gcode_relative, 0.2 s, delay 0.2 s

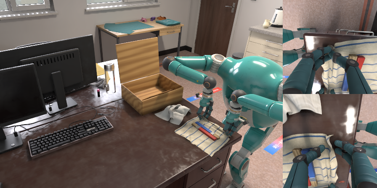R 341 -80 20, 0 0 -100, -100 -2 0, 24, tips 0 -21 146, 12 20 147, -12 20 147. L 341 103 22, 1 -1 -100, 100 1 1, 0, tips 0 5 145, 12 -4 146, -12 -3 146. Base. Camera 1256 599 810, -48 -72 -51, -83 55 1

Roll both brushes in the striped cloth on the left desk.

T1 G91 G1 X0.1 Y0.0 Z-2.3 A0.0 B0.0 C0.0 S24.5
